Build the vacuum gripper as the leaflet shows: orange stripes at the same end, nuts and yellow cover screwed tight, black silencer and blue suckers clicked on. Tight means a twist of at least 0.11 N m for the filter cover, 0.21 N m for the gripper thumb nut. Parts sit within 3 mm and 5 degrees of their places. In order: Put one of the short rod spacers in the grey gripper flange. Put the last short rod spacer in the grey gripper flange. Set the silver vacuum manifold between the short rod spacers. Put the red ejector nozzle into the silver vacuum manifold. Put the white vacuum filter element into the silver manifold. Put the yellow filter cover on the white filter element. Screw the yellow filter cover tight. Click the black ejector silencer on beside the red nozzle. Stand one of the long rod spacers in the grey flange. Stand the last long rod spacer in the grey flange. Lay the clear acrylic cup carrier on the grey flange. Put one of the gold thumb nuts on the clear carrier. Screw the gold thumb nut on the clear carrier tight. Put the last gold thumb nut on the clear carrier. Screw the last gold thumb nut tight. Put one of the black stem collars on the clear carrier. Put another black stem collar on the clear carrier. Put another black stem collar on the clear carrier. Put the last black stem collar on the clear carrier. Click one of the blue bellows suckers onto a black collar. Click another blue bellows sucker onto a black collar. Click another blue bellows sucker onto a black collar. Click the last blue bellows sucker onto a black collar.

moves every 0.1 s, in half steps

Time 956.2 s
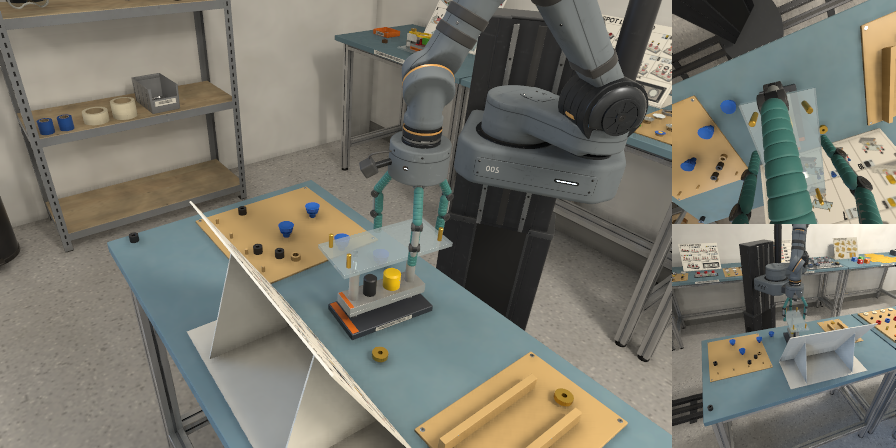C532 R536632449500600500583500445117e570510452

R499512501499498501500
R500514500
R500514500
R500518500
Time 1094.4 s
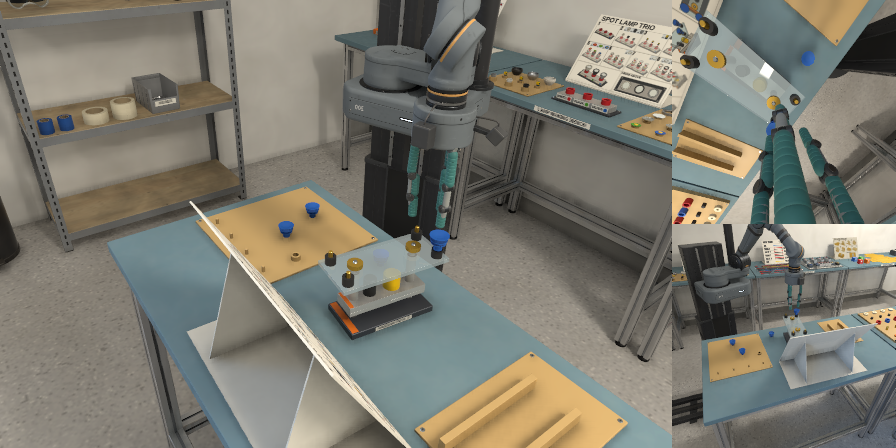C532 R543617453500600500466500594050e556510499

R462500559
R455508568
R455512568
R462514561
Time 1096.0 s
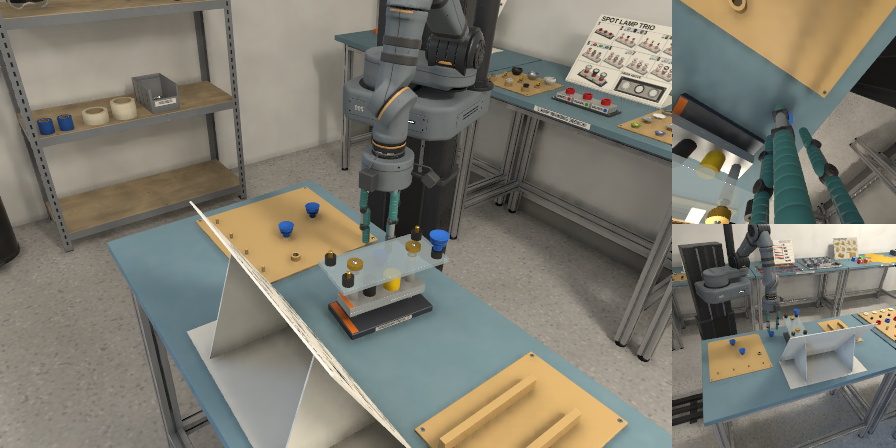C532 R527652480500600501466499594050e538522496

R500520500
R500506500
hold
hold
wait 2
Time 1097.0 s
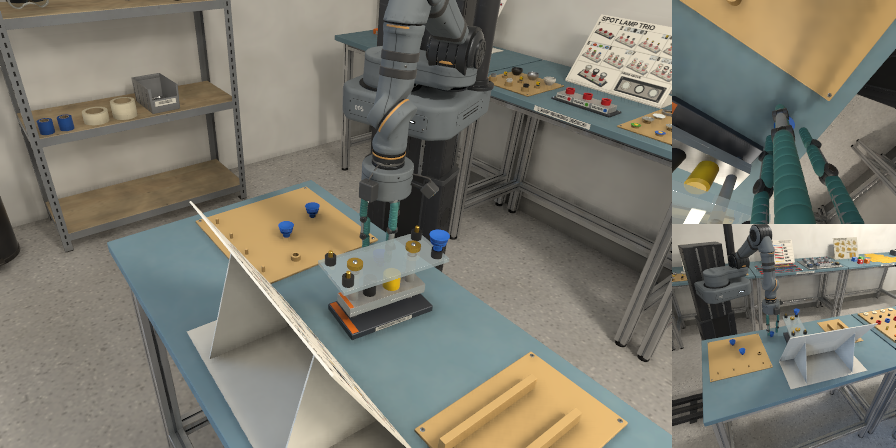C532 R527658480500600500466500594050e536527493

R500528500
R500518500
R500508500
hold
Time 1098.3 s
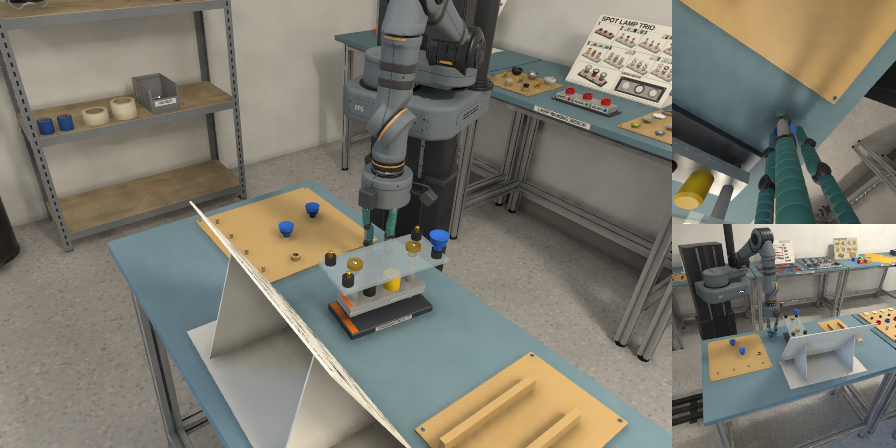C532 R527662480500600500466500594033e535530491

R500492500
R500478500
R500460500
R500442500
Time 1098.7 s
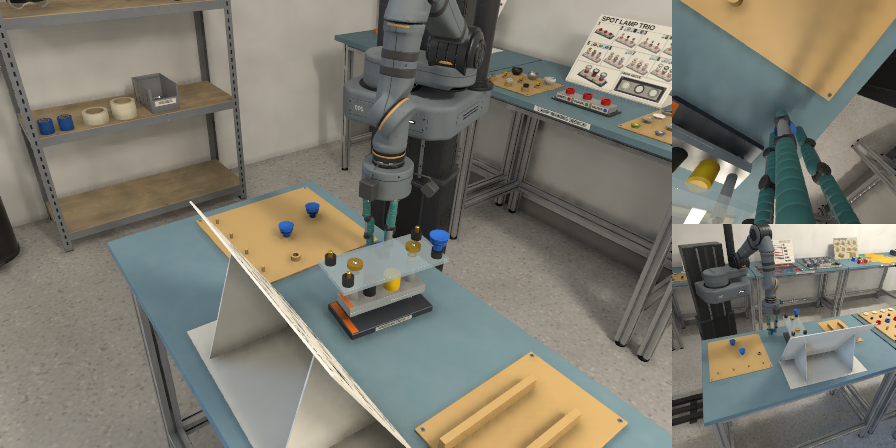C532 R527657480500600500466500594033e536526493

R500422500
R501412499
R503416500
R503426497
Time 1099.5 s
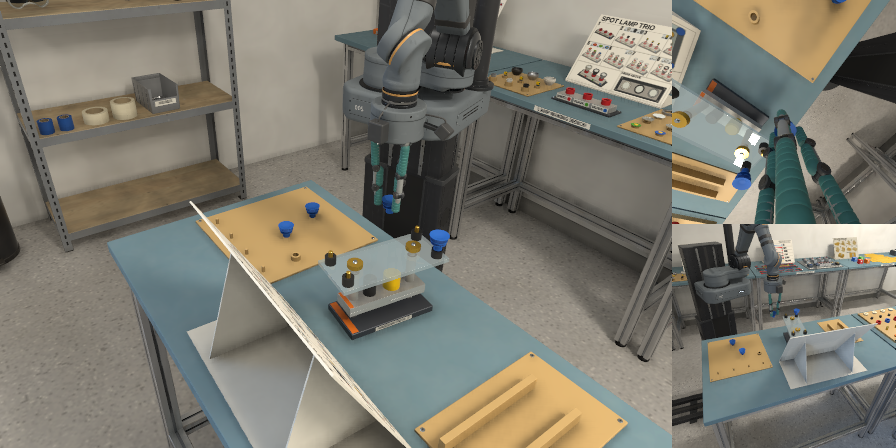C532 R530625476500600500466500594033e548506509

R523466467
R526472461
R533478454
R538484450
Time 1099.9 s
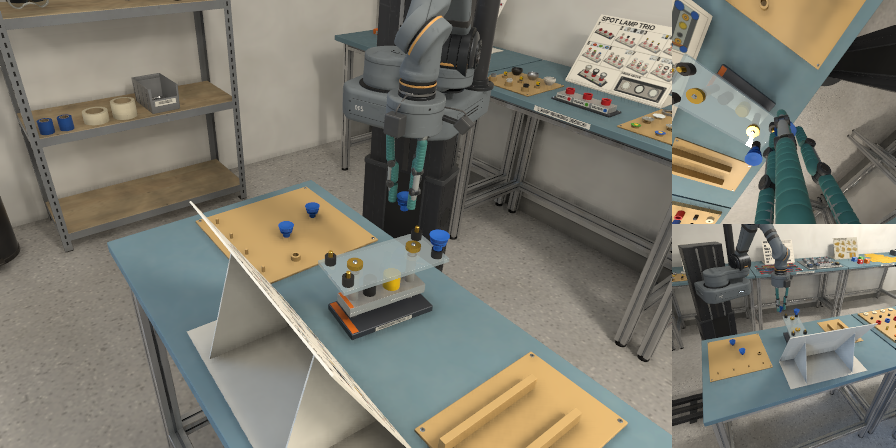C532 R535620468500600500466499594033e552506508

R535496455
R525508465
R513516479
R504516493
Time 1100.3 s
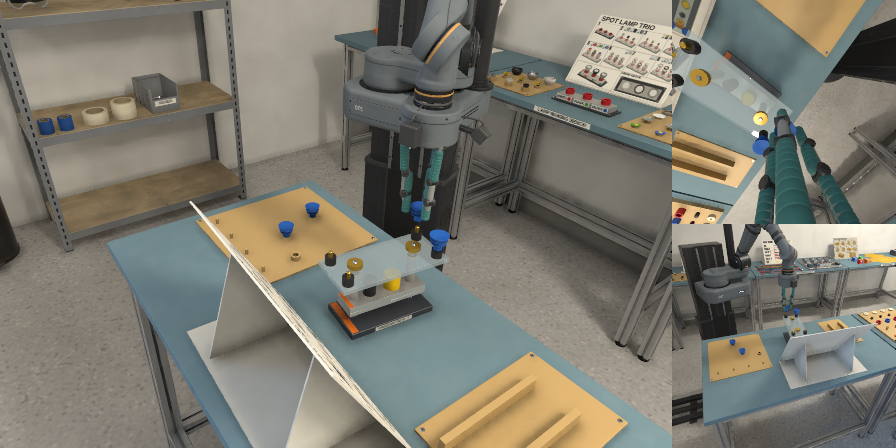C532 R540621460500600501466499594033e554508503

R501510499
hold
hold
hold
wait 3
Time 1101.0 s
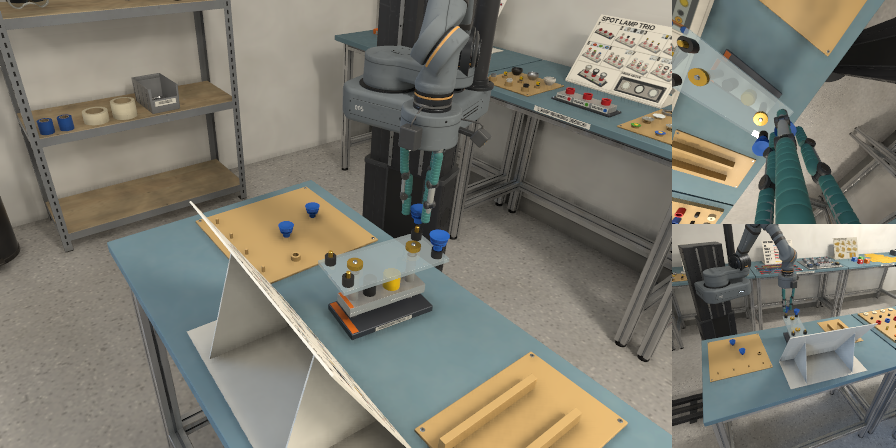C532 R541622460500600500466500594033e554509502

R500506500
R499510501
R500514503
R500514500
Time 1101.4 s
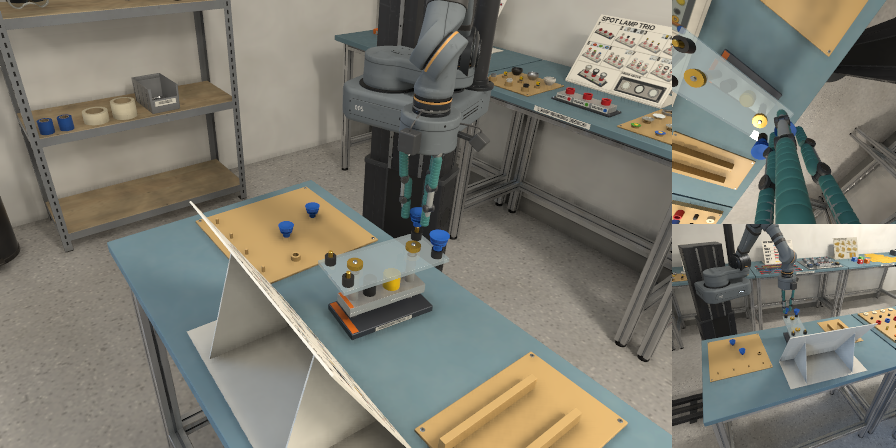C532 R540624461500600500466500594033e554509501

R500514500
R500512500
hold
hold
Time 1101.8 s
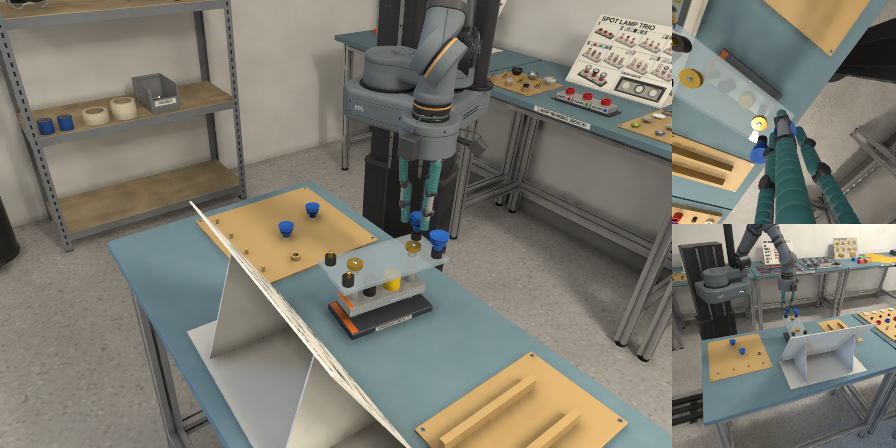C532 R541626461500600500466500594033e554510500

R500500500
hold
R500500500500500500490
R500504500
R500510500
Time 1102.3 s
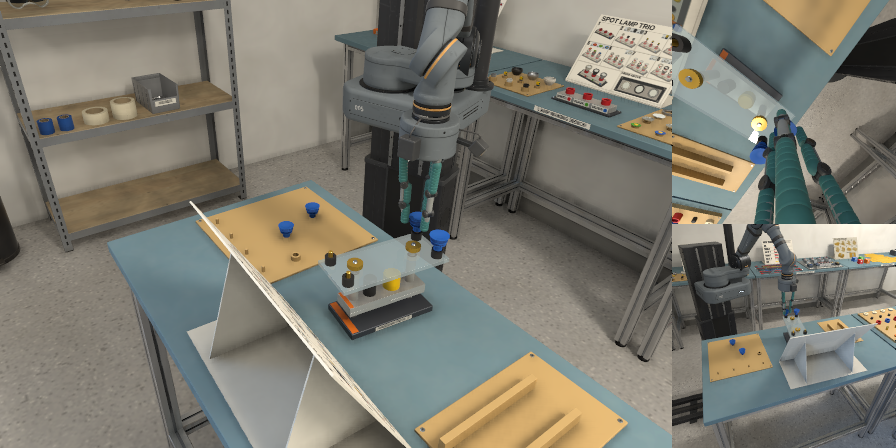C532 R541627461500600500466500594033e553510500

R500512500e503510500
R500514500
R500518500
R500522500
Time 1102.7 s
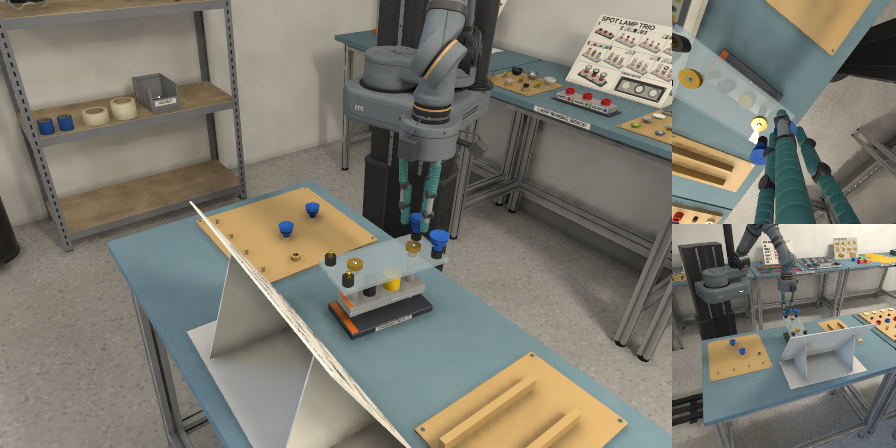C532 R541627461500600499466501594033e554511500

R500522500
R500520500
R500516500
R500510500
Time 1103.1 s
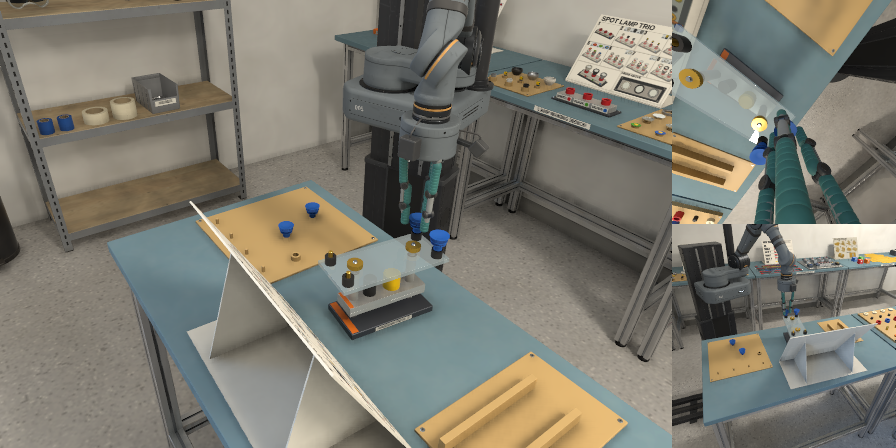C532 R541627461499600499466501594033e554511500

R500502500
R500498500
R500496500
hold
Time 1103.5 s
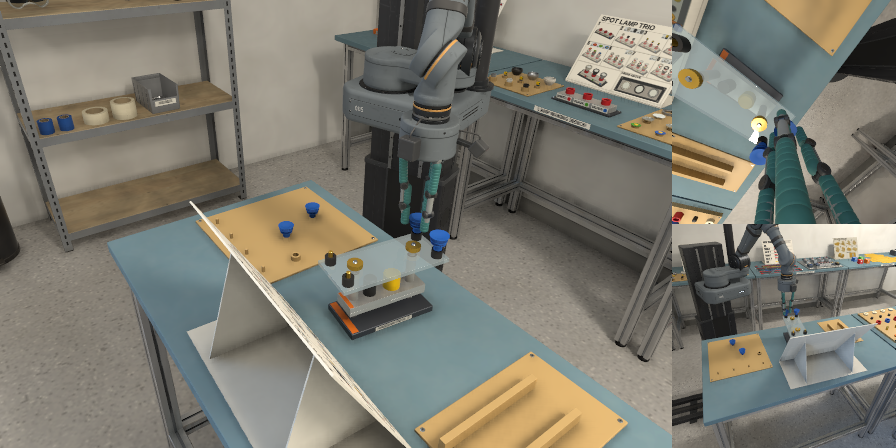C532 R541627461500600499466501594033e554511501

hold
R500496500501500499512
hold
hold
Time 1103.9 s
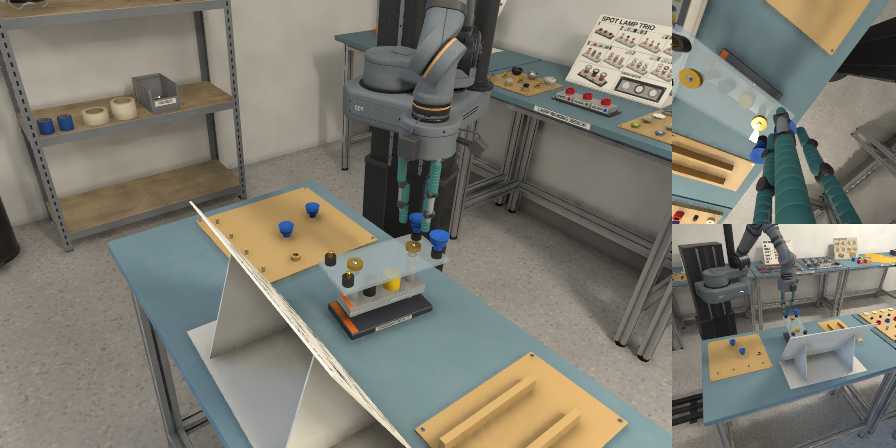C532 R541626461500600499466501594044e554511501

hold
hold
hold
R500496500
R500486500
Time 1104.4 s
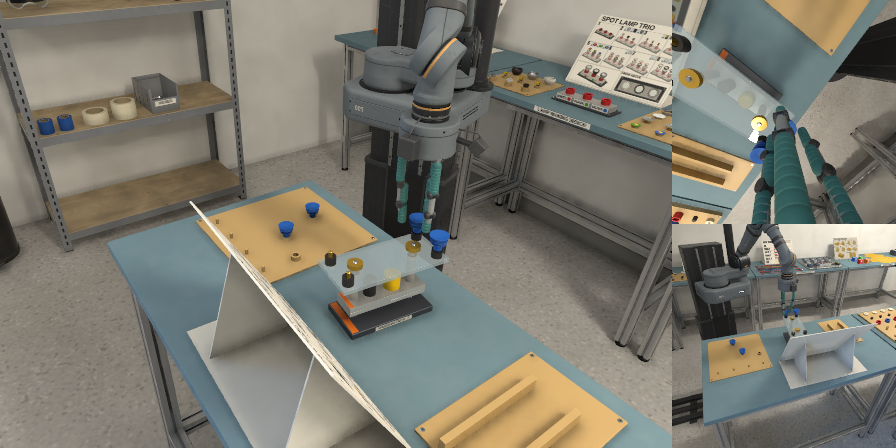C532 R541626461500600500466500594045e554511501

R500470500
R500452500
R498444504500500500505
R493450510
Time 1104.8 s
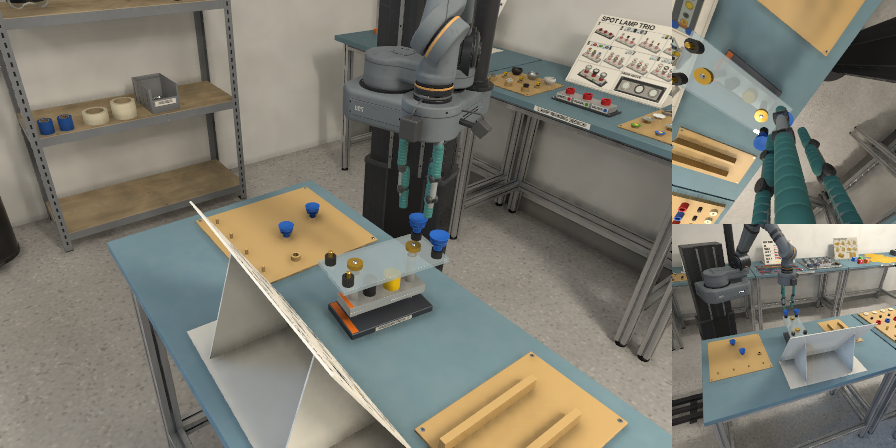C532 R540617461500600499466501594046e555507506

R485468520
R477490528
R467510540
R455526554
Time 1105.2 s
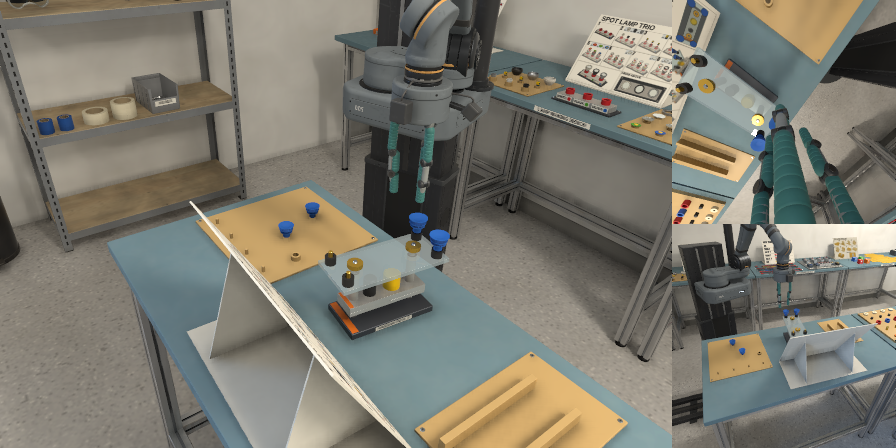C532 R536614467500600499466501594050e554504511

R448536564
R443540571501500501500
R441540574
R441540574
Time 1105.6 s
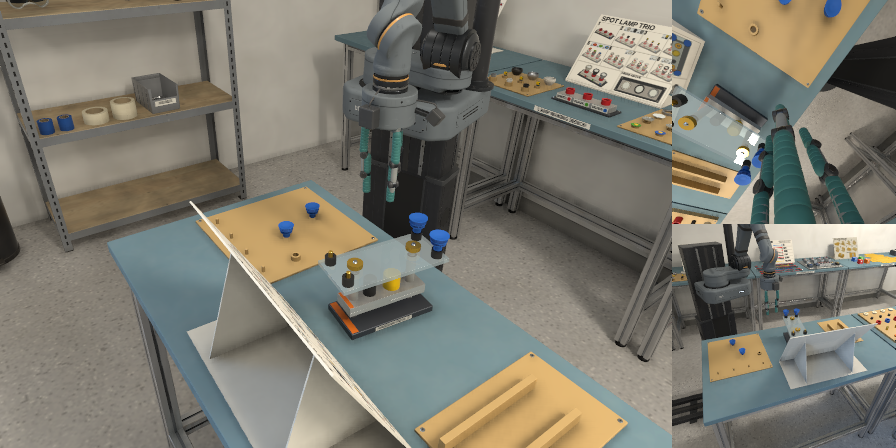C532 R524622482500600499466501594050e546504514

R442540572
R442540570
R443538568e452518516
R446536568e453526520
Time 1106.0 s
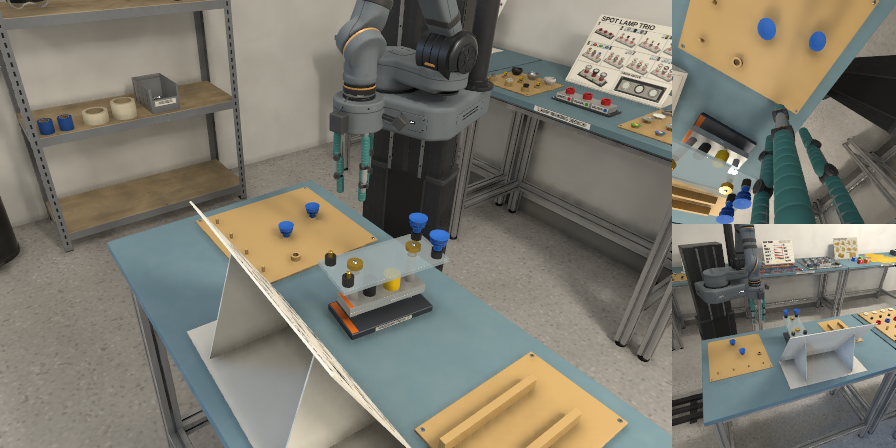C532 R513630496501600499466501594050e535506516

R448534567
R446534563
R446536560
R449534560
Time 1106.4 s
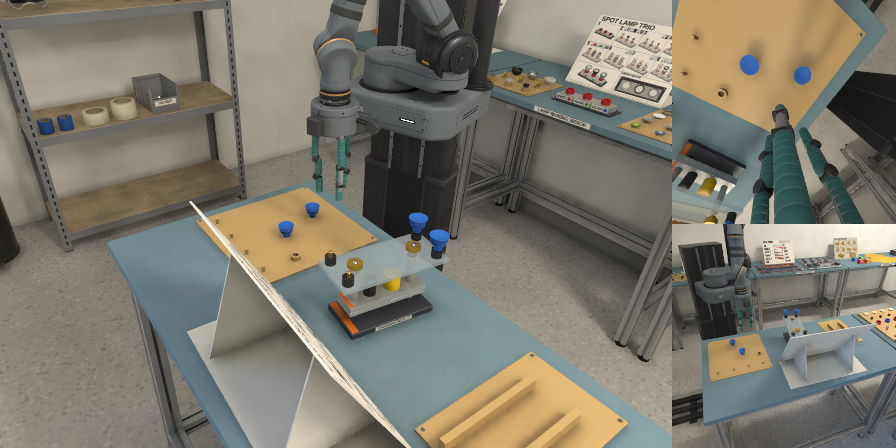C532 R502638510501600499466501594050e522511520

R453532561
R454532558
R459534550
R470538538
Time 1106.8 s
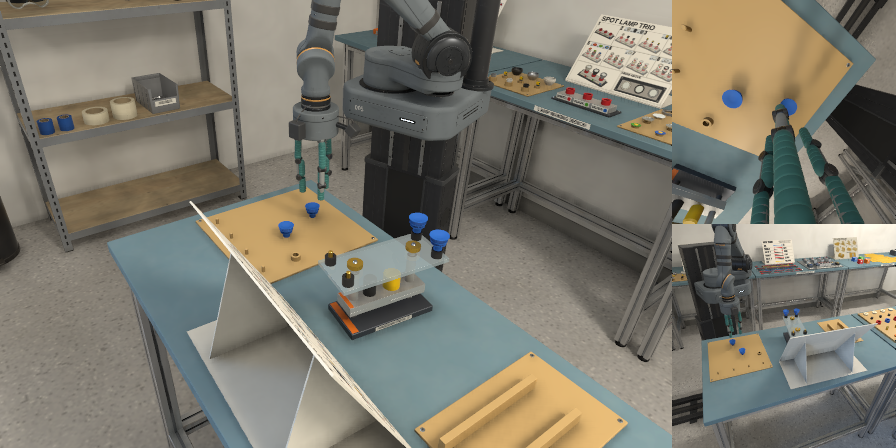C532 R491646524501600499466501594050e509516526

R483536522
R493528510
R497518503
hold
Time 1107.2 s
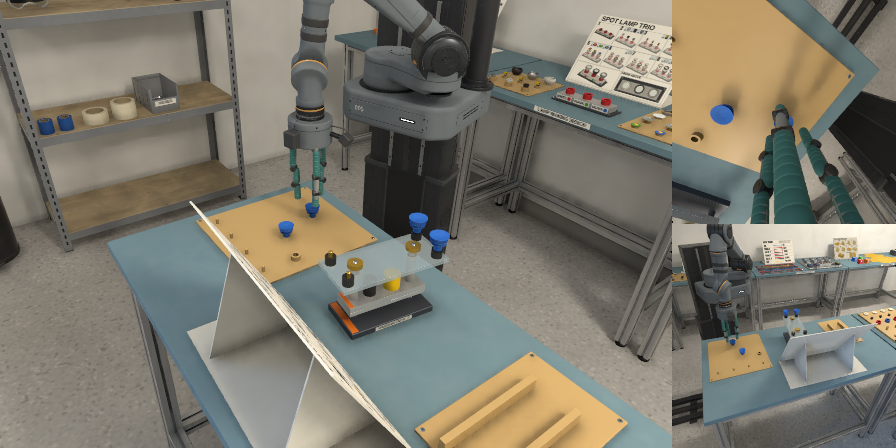C532 R489653527500600500466500594050e503522528

hold
hold
hold
hold
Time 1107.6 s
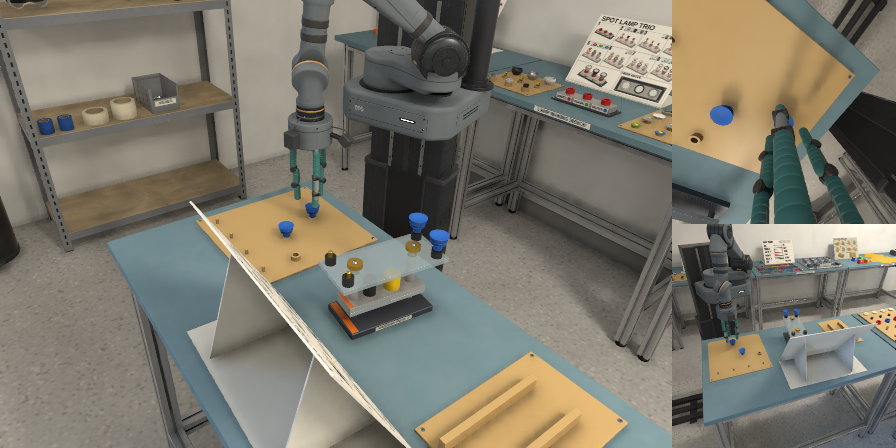C532 R489653527500600500466500594050e503522528

R501506499
R504514499
R504524499
R503532500
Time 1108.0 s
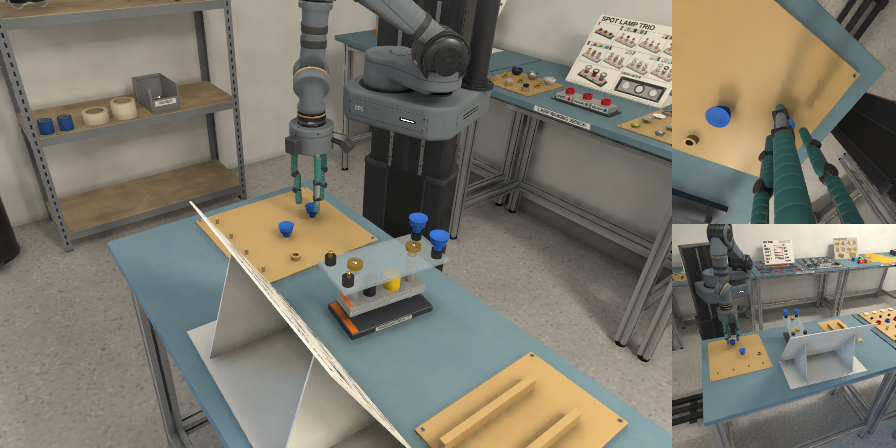C532 R489657527500600500466500594050e501524527

R503528500
R500518500
R500508500
hold
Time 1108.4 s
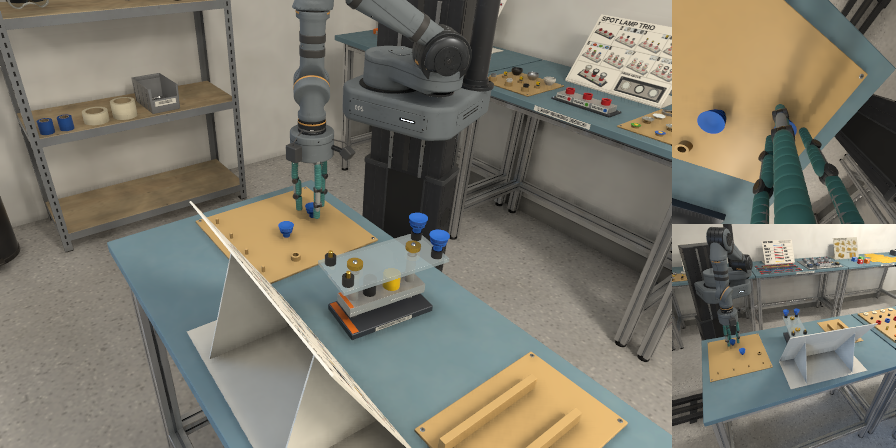C532 R490660527500600500466500594050e499528527

hold
R500500500500500500481
hold
hold
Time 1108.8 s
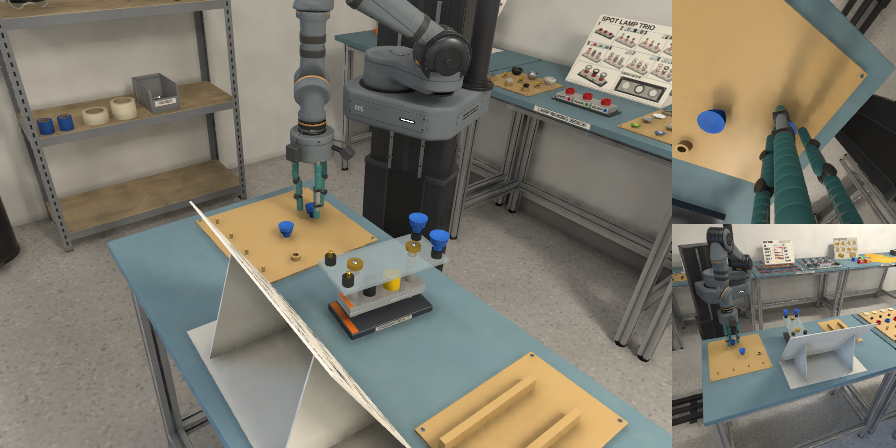C532 R490660527500600500466500594044e499528527

hold
hold
hold
hold
hold
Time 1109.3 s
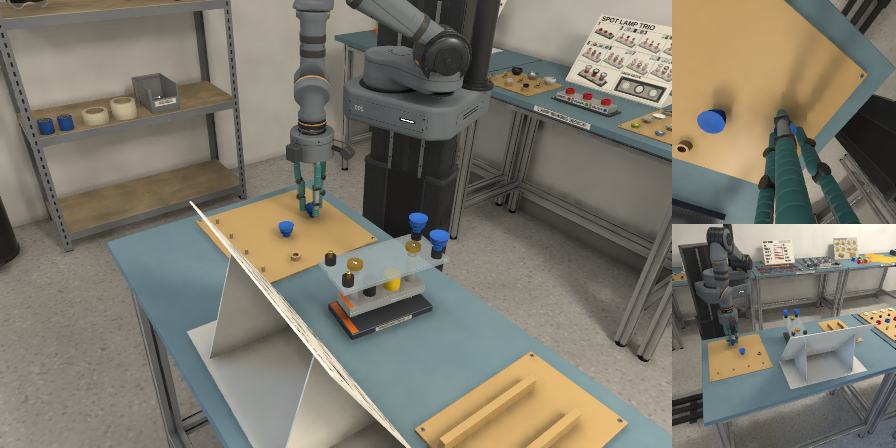C532 R490660527500600500466500594033e499528527

R499490499
R500478497
R503468486e533476494
R503464472e544472485
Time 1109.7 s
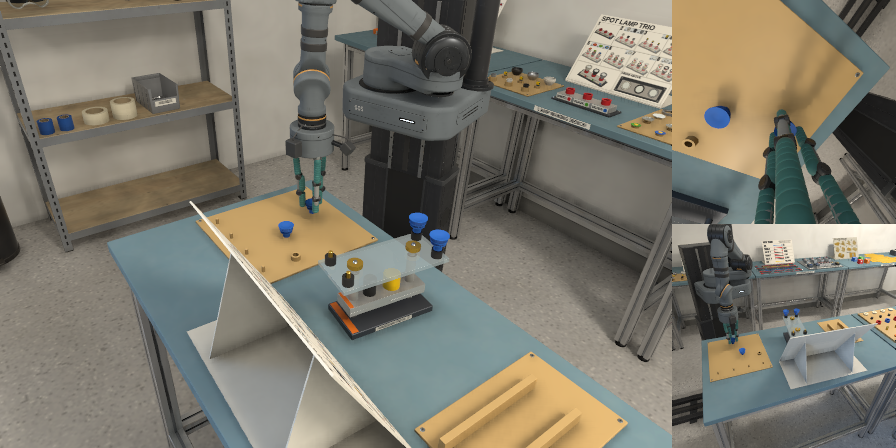C532 R489656526500600500466500594033e503524527

R505462456
R507462441
R507464427
R510464418
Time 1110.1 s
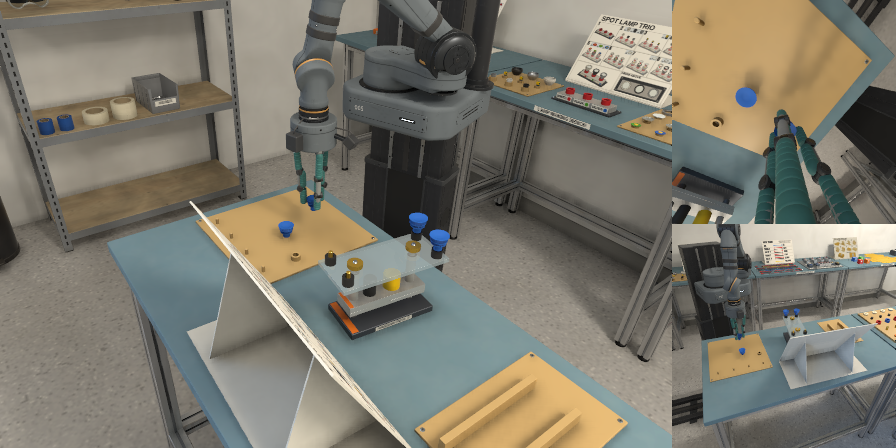C532 R491647513500600500466500594033e512519519

R513462413
R512462408
R512462405
R512462403
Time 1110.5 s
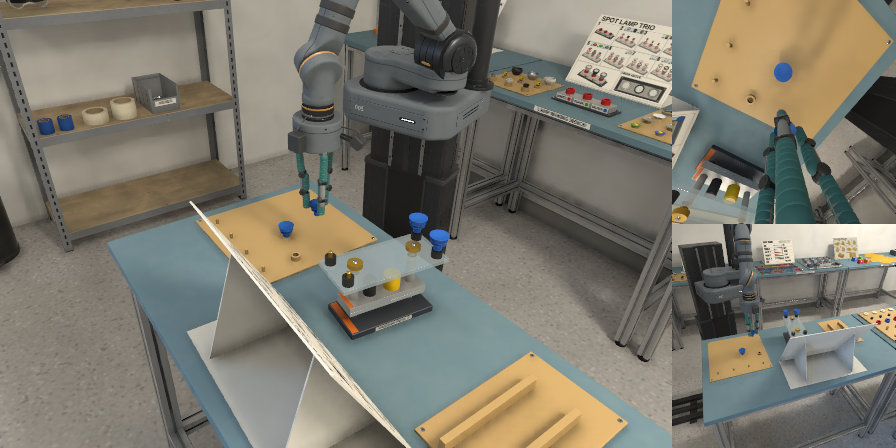C532 R493639494500600501466499594033e520515509

R513460401
R512460403
R512460403
R512460403
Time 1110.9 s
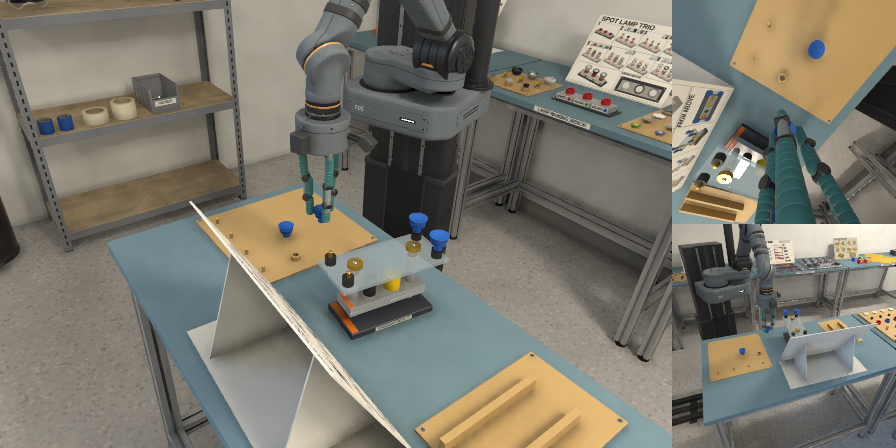C532 R495630472500600501466499594033e526514500

R512460403
R512462405
R510466410
R510472415
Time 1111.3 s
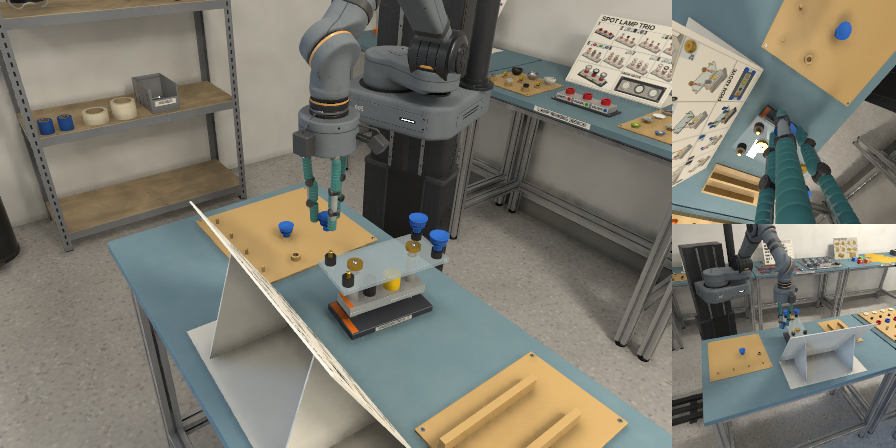C532 R498621452500600501466499594033e528516491

R508486431
R505500451
R502510473
R500516489
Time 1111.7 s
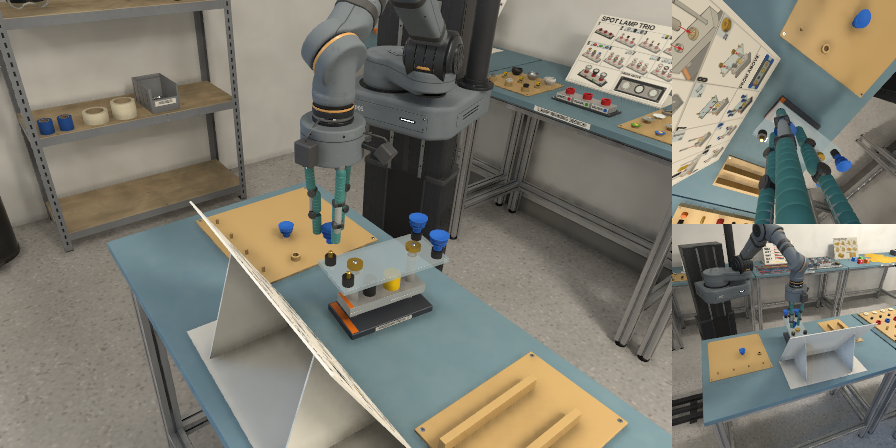C532 R499621440500600501466499594033e527520485

R500512497
hold
hold
hold
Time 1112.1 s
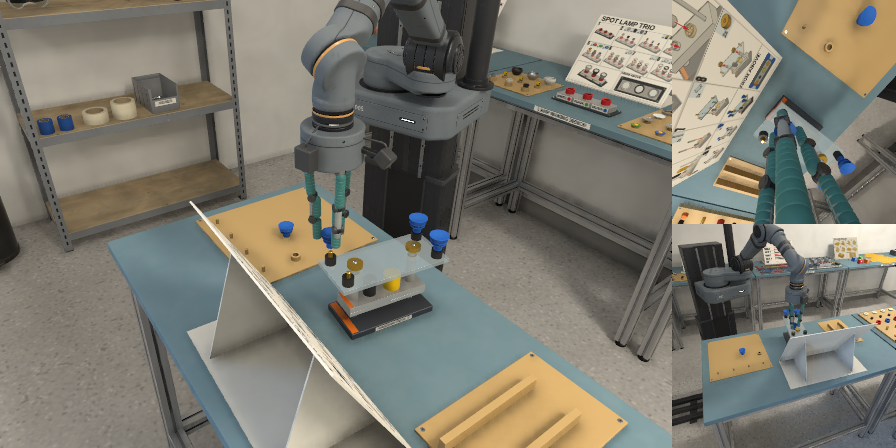C532 R499622440500600500466500594033e527521484

hold
hold
hold
R499508501
R500518503
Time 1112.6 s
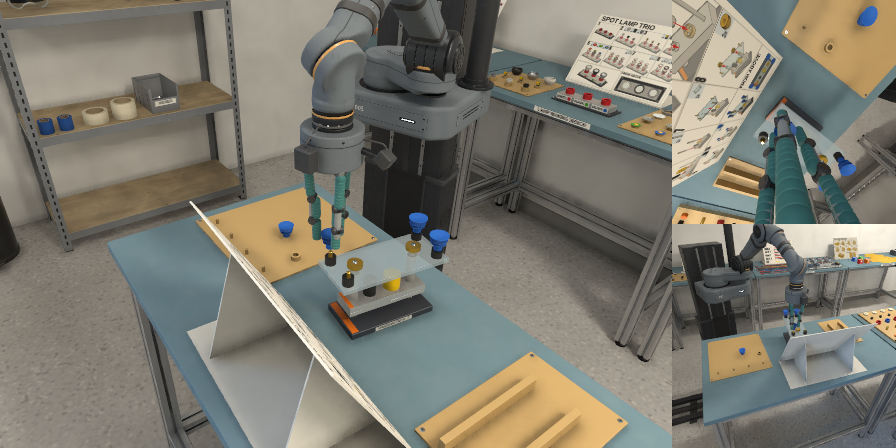C532 R499623440500600500466500594033e526521484

R501520501
R500518500
R500510500
hold
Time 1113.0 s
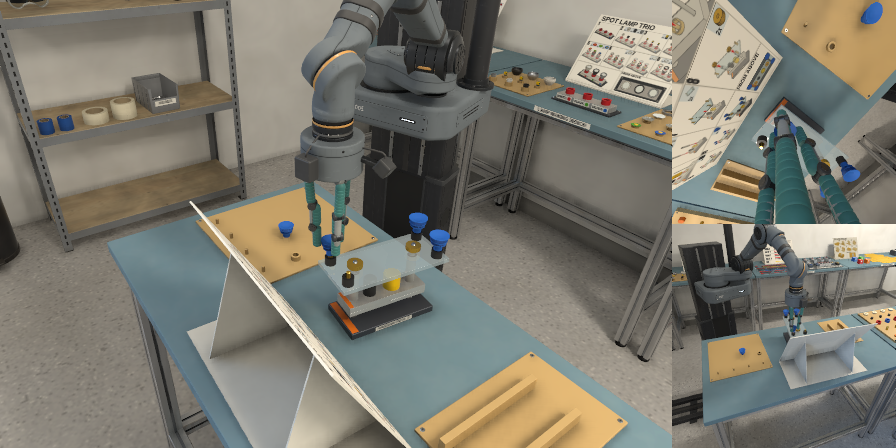C532 R499626440500600500466500594033e526523483

hold
R500500500
R500500500500500500490
R500504500
R500510500e503510500
